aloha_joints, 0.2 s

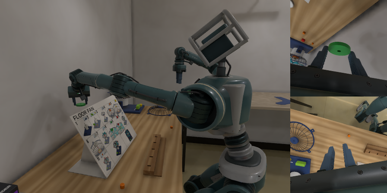R joints 128 63 -95 107 -64 112 -4, 372 -300 321, -1 0 -100, -80 60 1, 22. L joints 105 22 -119 28 -43 63 144, 735 259 235, 48 -33 -81, 57 82 0, 52. Torso joints 299. Base. Camera -157 839 507, 57 -79 -23, -81 -59 0
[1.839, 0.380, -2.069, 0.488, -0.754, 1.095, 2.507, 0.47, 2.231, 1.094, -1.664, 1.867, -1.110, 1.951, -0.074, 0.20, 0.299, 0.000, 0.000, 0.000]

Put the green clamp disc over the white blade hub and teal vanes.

[1.880, 0.319, -2.077, 0.563, -0.777, 1.064, 2.613, 0.39, 2.231, 1.095, -1.664, 1.867, -1.110, 1.951, -0.074, 0.20, 0.299, 0.000, 0.000, 0.000]
